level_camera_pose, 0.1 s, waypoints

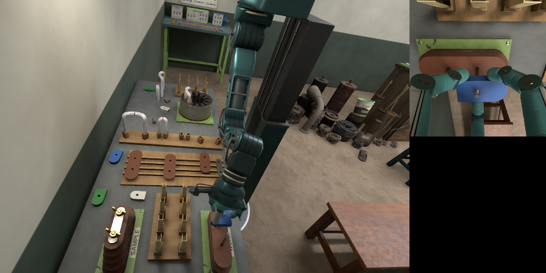R 135 566 320, 2 100 1, 44 -2 90, 42, tips 0 -23 152, 21 12 153, -36 21 154. Base. Camera 699, 10 64 76, 99 -16 0
R534641330502600501544498590042t500500500i500500500m500500500 B500500500

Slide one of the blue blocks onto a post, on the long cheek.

R534642330501600499544500590028t500502499i499499500m506496499
